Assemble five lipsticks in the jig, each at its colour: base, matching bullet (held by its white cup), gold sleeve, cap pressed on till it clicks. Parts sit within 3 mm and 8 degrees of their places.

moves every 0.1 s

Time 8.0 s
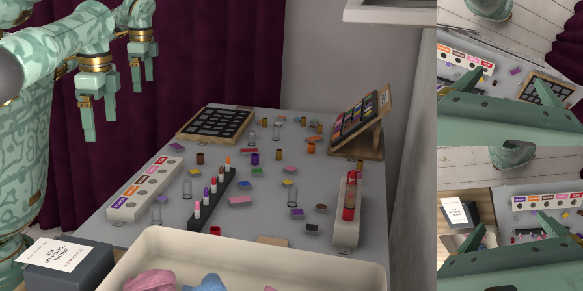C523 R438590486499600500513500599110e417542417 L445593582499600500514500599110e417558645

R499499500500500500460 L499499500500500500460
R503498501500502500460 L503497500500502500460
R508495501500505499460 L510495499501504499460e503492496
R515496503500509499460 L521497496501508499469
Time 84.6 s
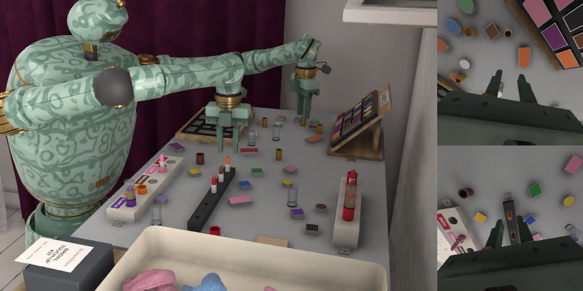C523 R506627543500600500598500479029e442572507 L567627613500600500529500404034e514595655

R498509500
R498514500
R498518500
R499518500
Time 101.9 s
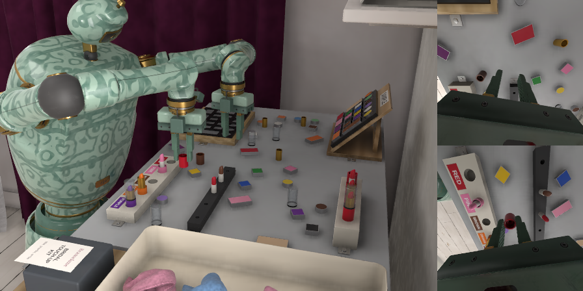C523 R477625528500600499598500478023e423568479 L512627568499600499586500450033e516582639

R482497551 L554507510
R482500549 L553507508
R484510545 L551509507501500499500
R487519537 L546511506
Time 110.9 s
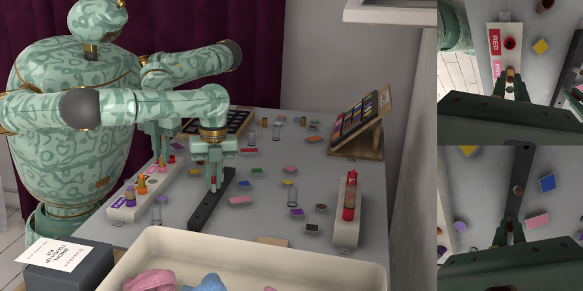C523 R497638513500600501599500513012e430576483 L461632540499600500587501450016e505574596

R500489501 L499512500
R499485501 L499509501
R500485500
R500488499 L500503501500500500500
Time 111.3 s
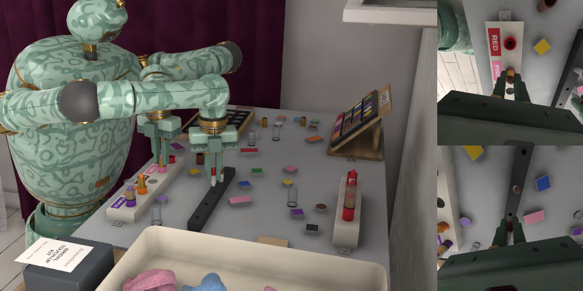C523 R497632513500600500599500513012e430573484 L461633540500600500587500450016e506575596

R500493500 L500501500500500500511
R500496500 L500500500
L500499500
hold
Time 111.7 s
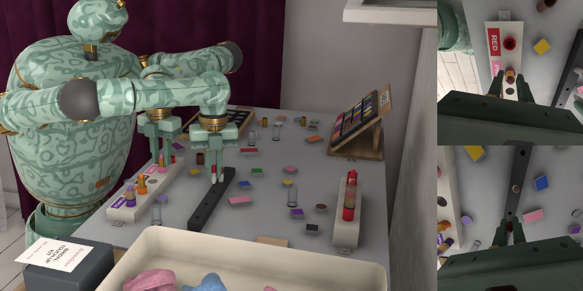C523 R497630513500600500599500513012e430572484 L461633540500600500587500450027e506575596

hold
hold
L500492501
L500484501e499492503
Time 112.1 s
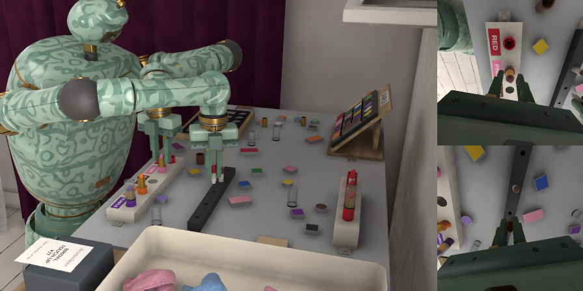C523 R497630513500600500599500513012e430572484 L461631540500600500587500450027e506574596

L500476502e496487502
L503474505500500500506e498485507
L513479519
L524487533
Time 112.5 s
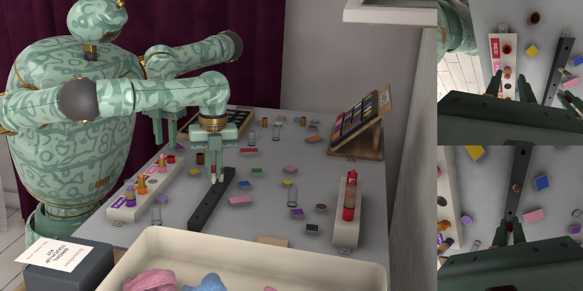C523 R497631512500600501599500513012e430572484 L464622543500600499587500450033e506568602

L529495540
L531500543501500500500
L532503543
L533504544
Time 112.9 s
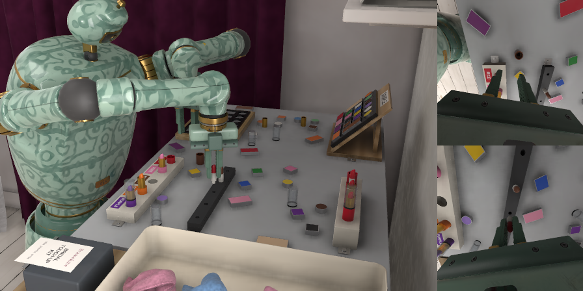C523 R497630513500600500599500513012e430572484 L479622564500600499587500450033e513570624

L533504543
L533504542501500500500e502518553
L535504542
L536504541
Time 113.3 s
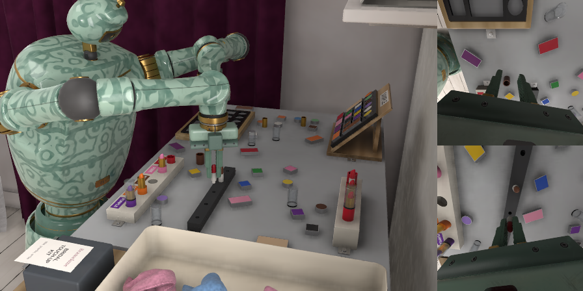C523 R497630513500600500599500513012e429572484 L495623582500600499587500450033e514577648

L535504540
R499499501 L536504539
R497496503 L538504538
R495492506500502500500 L539505538
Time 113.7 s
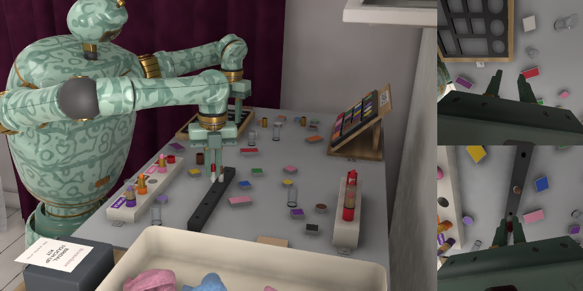C523 R496629514500600500599500513012e429572484 L511625598500600499587500450033e509584667

R489491514500504500500 L540505538
R483491523500505500500 L540504537
R479493529500506500500 L541504536501500500500
R477495532500507500500e499499499 L541505534
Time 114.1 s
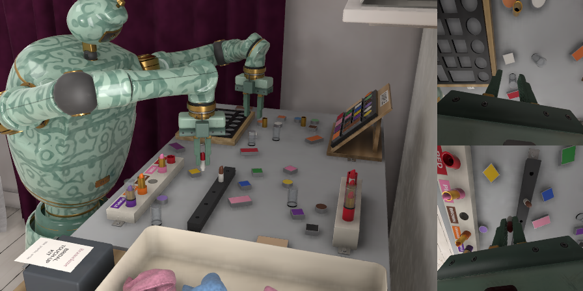C523 R489626524501600500600499504012e428569484 L529627614499600499587500450033e503589678

R476497533500508500500 L542505533501500499500
R475497533500509501500 L543504533
R476497533500509501500 L542503532
R475497533500508500500 L543504532501500499500
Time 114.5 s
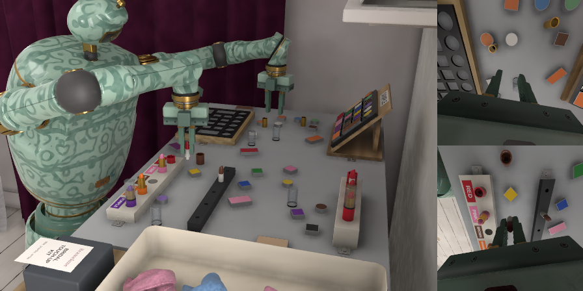C523 R478625539500600499600500491012e428568485 L548628627499600499587500450033e501591680

R476498533501508500500 L544505532
R477500532501508500500 L544505531
R479503529500506500500 L543506529501500499500
R483506524500505500500 L539508526
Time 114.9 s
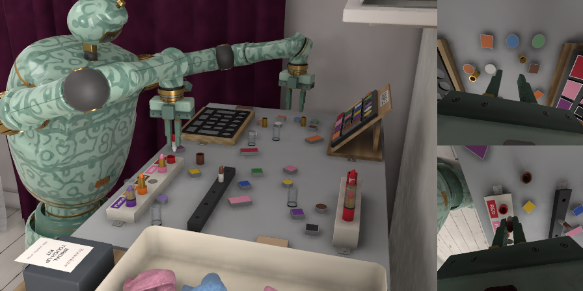C523 R468626552501600499598499481012e431568489 L567631640499600499587500450033e505592675

R490508514 L528510520
R495508505501501501500 L517510512
L507506505
R499501500 L502502501
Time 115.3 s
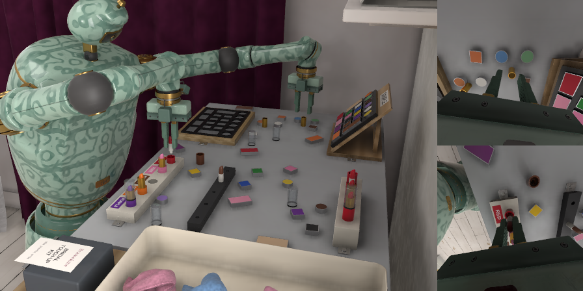C523 R466628554500600500598500479012e433570490 L573635645500600499587500450033e508593671

hold
hold
hold
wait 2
R499501500
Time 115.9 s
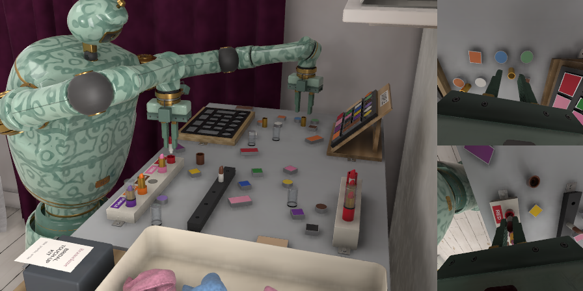C523 R466629554500600500598500479012e433570490 L573635645500600500587500450033e508594671

R498503500
R498505500
R499507500
R500507500
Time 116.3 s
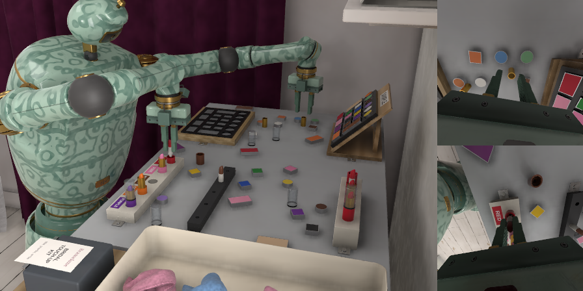C523 R466631554500600500598500479012e433572489 L573635645500600500587500450033e508594671

R500506500
R499506500 L499499500
R499505500
hold
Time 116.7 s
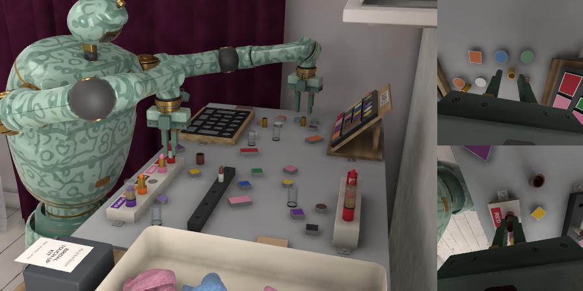C523 R466634554500600500598500479012e434573489 L573635645500600500587500450033e508594671

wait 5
L500499499
hold
hold
hold
R499503500
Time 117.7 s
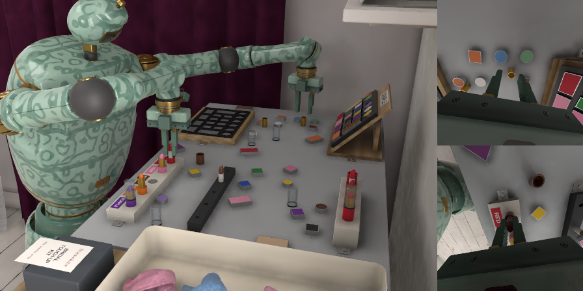C523 R466634554500600500598500479012e434573489 L573635644500600500587500450033e508593670

R499506500
R499506500
R500505500
R500505500
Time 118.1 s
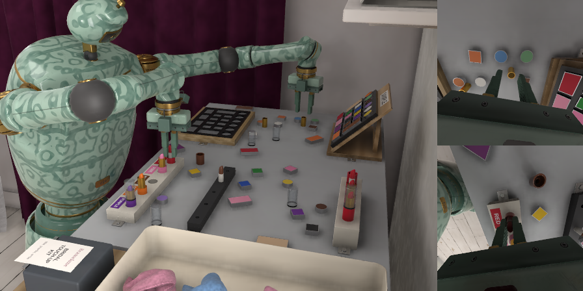C523 R466635554500600500598500479012e434574489 L573634644500600500587500450033e508593670

hold
R499502500 L500500500
R499500500500500500511
hold
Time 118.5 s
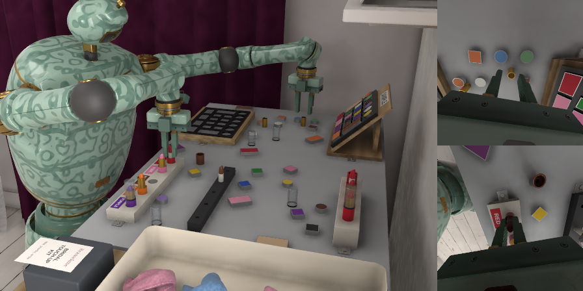C523 R466635554500600500598500479023e434574489 L573635644500600500587500450033e508594670

R500499501
R500498501
hold
hold
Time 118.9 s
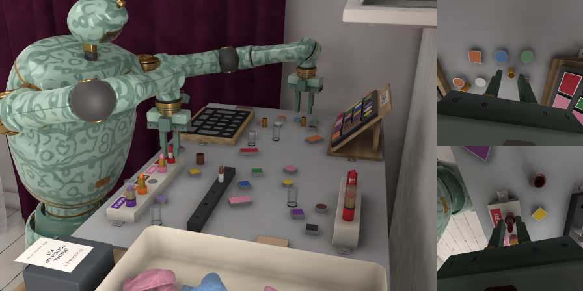C523 R466635554500600500598500479023e434574489 L573635644500600500587500450033e508593670

R499493500 L499500498
R499485500 L500501496
R499479500 L500500497
R501477501500500500517
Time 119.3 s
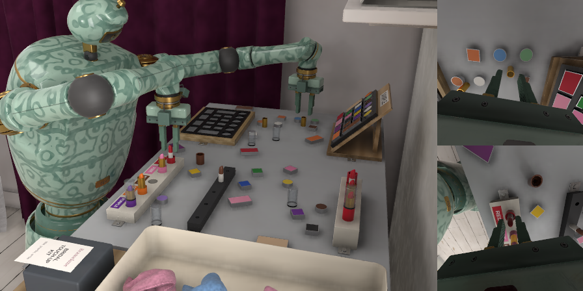C523 R466630554500600500598500479023e433571489 L574635643500600500587500450033e508594670

R510479506 L499499500
R520485512
R531499517
R535513520
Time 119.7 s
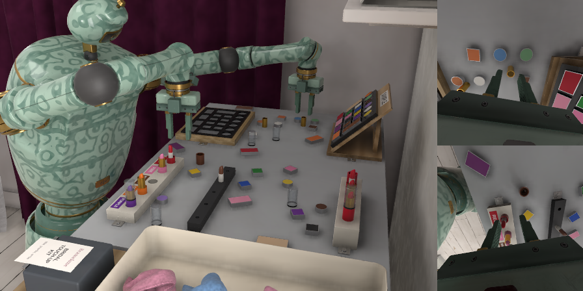C523 R474624559499600500598501479040e436567497 L573635643500600500587500450033e508594670

R533522518
R526525515
R515522509
R506515503
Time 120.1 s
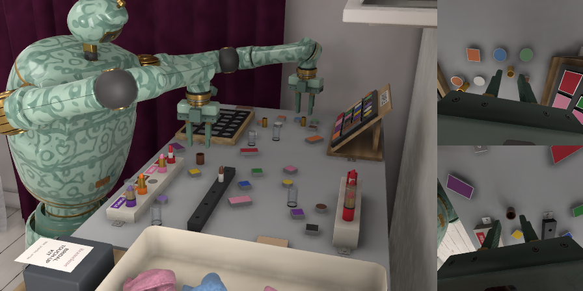C523 R486634565499600500598501479040e443574507 L573635643500600500587500450033e508594670

R501508500
R499503500500500499500
R499500501
hold
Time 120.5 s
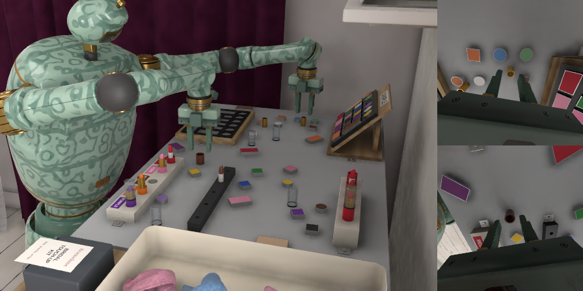C523 R486636566500600500598500479040e443575507 L573635643500600500587500450033e508594670

hold
hold
R499502500
R499505500
R499507500
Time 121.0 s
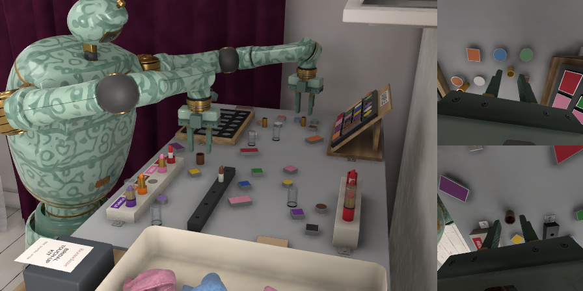C523 R486637566500600500598500479040e443576507 L573635643500600500587500450033e508594670

R499509501
R499509501
R499508500
R499505500
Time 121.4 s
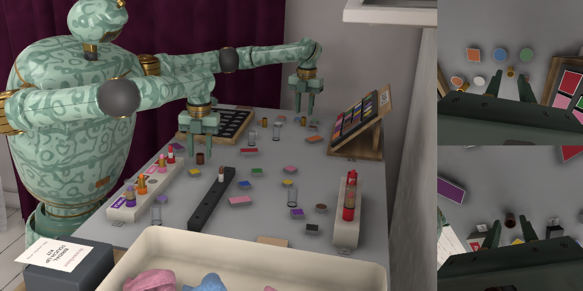C523 R486641566500600500598500479040e444578507 L573635643500600500587500450033e508594670

R499502500
hold
hold
R500500500500500500477
hold
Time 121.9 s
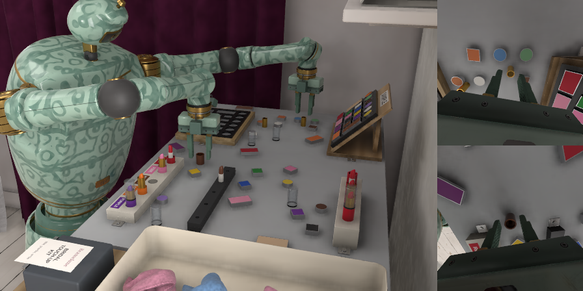C523 R486642566500600500598500479032e444578506 L573635643500600500587500450033e508594670

hold
hold
R499498500
R499493500
R499488500
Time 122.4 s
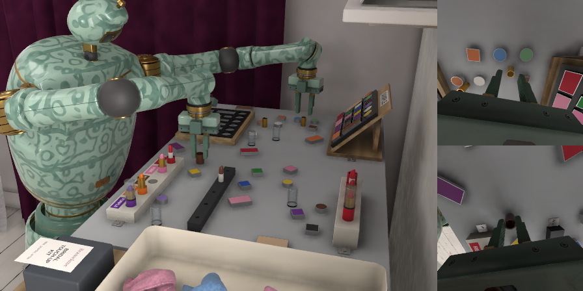C523 R486641566500600500598500479022e444578506 L573635643500600500587500450033e508594670

R499484501
R499483501
R500487500e499495501
R500493500
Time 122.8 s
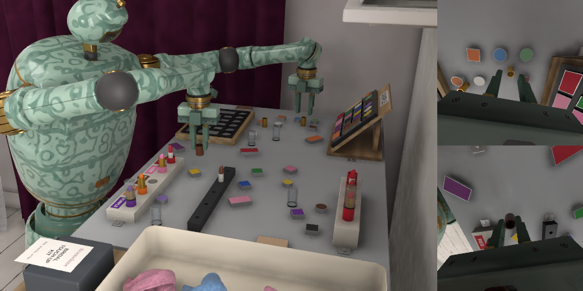C523 R486635566500600500598500479022e443574507 L573635643500600500587500450033e508594670

R500497500
hold
hold
hold
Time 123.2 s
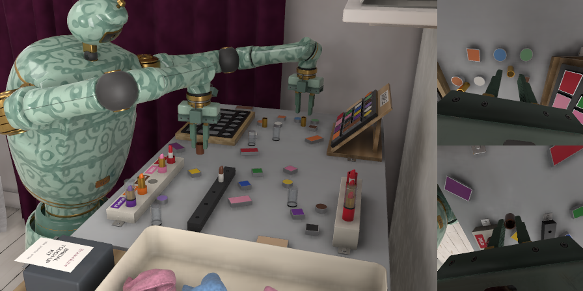C523 R486634566500600500598500479022e443574507 L573635643500600500587500450033e508594670

R498492498
R495483495
R487476484
R479474472
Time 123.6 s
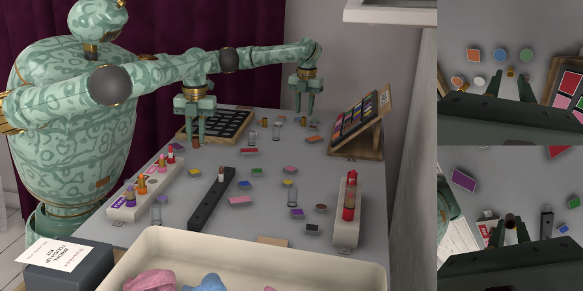C523 R482626561501600500598500479022e440570503 L573635643500600500587500450033e508594670

R473478463 L499499500
R470485459
R469489458
R468491456
